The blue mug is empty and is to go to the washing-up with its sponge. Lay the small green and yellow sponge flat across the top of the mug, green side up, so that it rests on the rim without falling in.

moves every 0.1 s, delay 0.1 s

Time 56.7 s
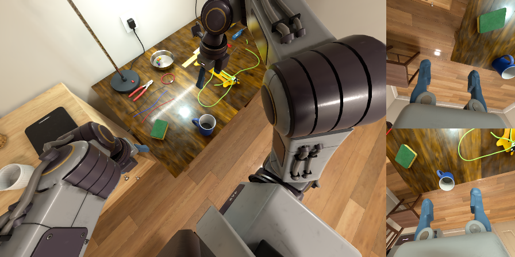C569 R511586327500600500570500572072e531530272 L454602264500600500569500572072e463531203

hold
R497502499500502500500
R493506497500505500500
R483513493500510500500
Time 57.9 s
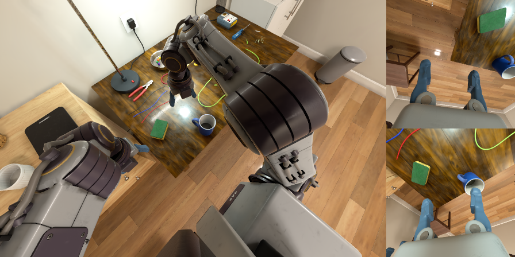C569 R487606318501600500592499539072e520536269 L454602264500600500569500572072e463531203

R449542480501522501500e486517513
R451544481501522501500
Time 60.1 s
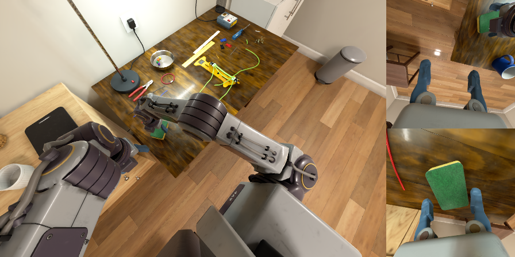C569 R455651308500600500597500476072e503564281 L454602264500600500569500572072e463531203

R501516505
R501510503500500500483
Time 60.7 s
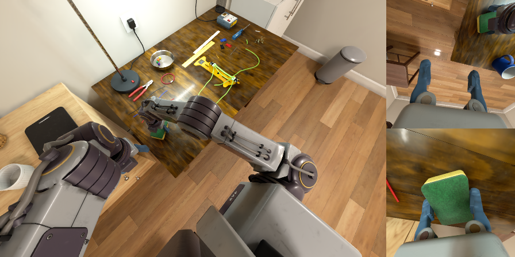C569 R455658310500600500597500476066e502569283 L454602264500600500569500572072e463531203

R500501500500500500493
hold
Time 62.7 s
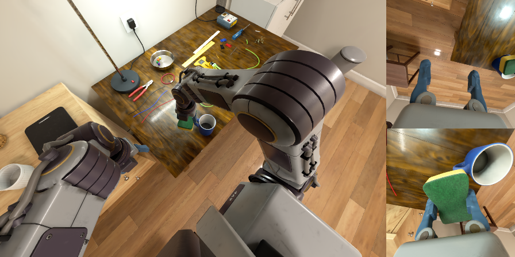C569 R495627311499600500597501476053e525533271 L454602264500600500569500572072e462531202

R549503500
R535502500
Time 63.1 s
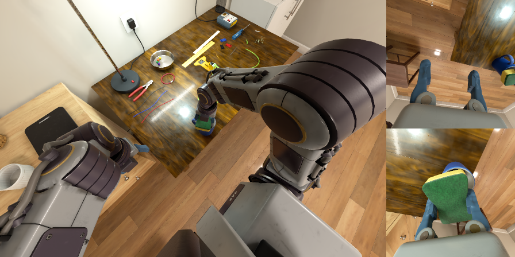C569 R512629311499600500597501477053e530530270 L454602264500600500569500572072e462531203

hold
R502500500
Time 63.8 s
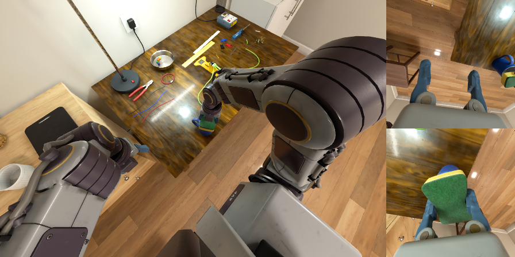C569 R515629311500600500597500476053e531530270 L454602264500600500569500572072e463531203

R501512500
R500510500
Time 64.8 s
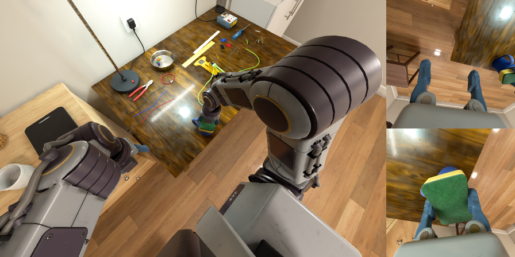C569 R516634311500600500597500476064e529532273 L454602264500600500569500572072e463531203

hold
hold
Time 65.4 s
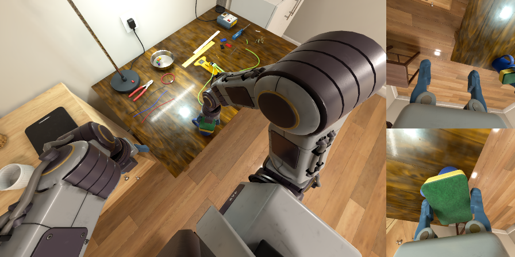C569 R516634311500600500597500476072e531531274 L454602264500600500569500572072e463531203

Re549500537
Re548506539
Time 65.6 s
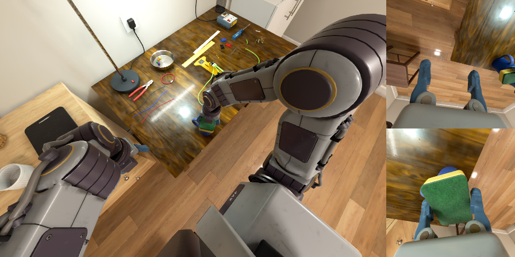C569 R516634311500600500597500476072e537530279 L454602264500600500569500572072e463531202

Re546513540
Re542520541
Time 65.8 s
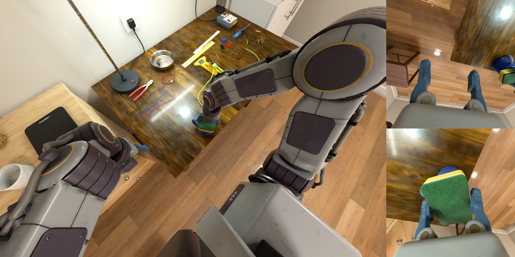C569 R516634311500600500597500477072e546531286 L454602264500600500569500572072e463531202

R500500500500500500500e538526541
Re534532539
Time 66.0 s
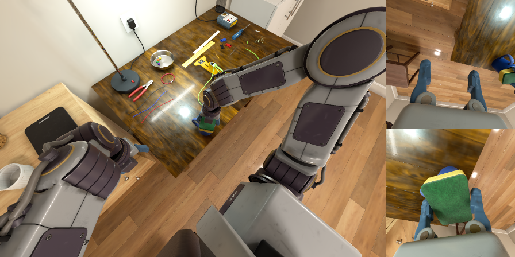C569 R515634311500600500597500477072e553533292 L454602264500600500569500572072e463531202

Re529536537
R501498500e522533529
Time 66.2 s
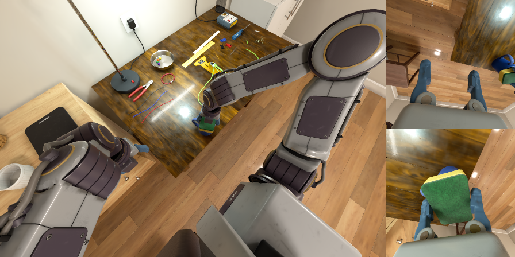C569 R515634311499600500597501477072e559538299 L454602264500600500569500572072e463531202

R501493501e514519516
R501485501e509504503
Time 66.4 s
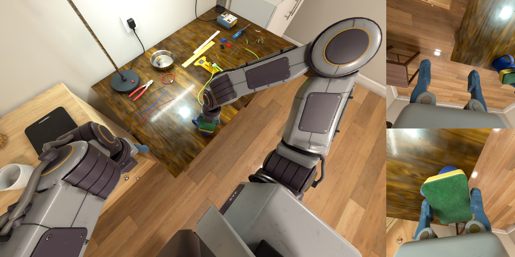C569 R515633311499600500597501477072e564544305 L454602264500600500569500572072e463531202

R500474500e509492493
R501461500
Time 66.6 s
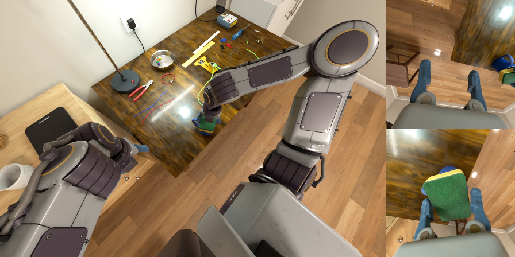C569 R516631311500600500597500477072e565546306 L454602264500600500569500572072e463531202

R505449501
R512443503e522485480
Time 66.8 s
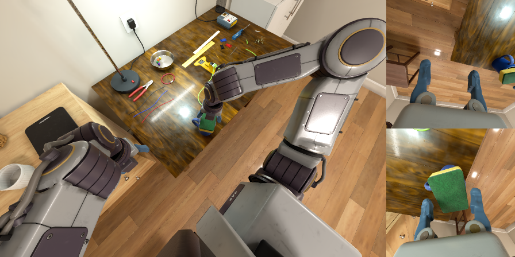C569 R516624311499600500597501477072e567544304 L454602264500600500569500572072e462531203

R519446504
R522457505
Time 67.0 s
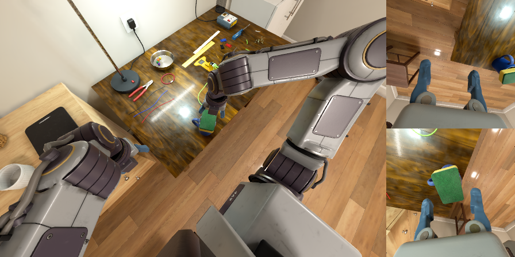C569 R518615312499600501597501477072e571541301 L454602264500600500569500572072e462531203

R520470504e517498491
R514482503e511502497
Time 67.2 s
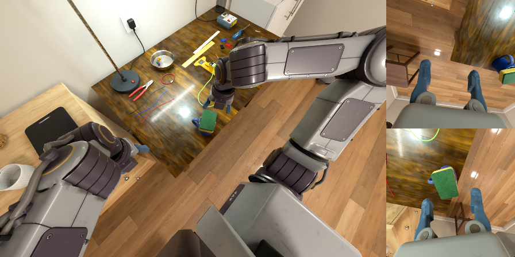C569 R522607312499600500597501476072e576540298 L454602264500600500569500572072e462531202

hold
R503497501
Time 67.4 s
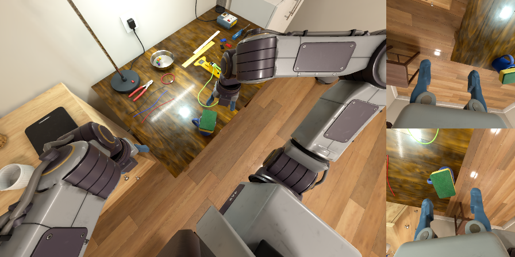C569 R524604313499600500597501477072e578540297 L454602264500600500569500572072e462531203

hold
hold
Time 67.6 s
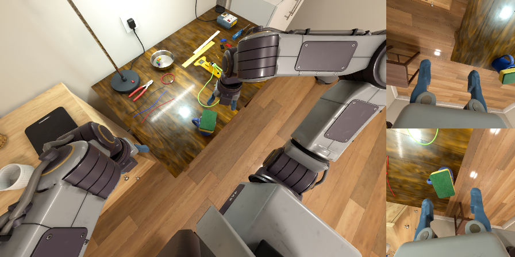C569 R524604313499600500597501477072e578541297 L454602264500600500569500572072e463531202

hold
hold
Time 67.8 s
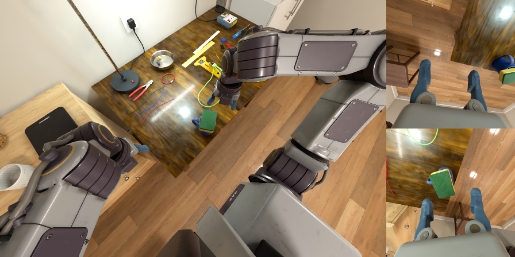C569 R524604313500600500597500476072e578540297 L454602264500600500569500572072e463531203

hold
hold
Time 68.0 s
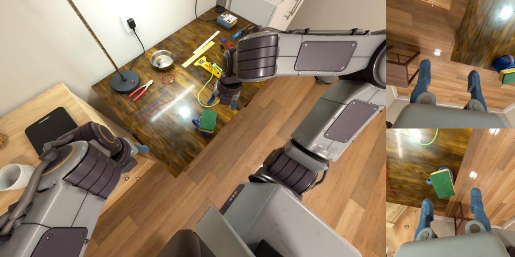C569 R524604313500600500597500476072e578540297 L454602264500600500569500572072e463531203

hold
hold
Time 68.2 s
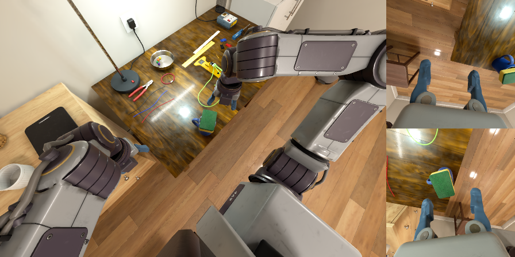C569 R524604313500600500597500476072e578540297 L454602264500600500569500572072e463531203

hold
hold
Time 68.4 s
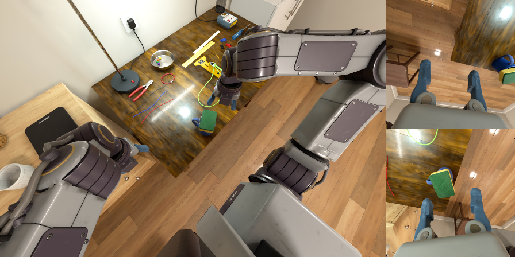C569 R524604313500600500597500476072e578540297 L454602264500600500569500572072e463531203

done
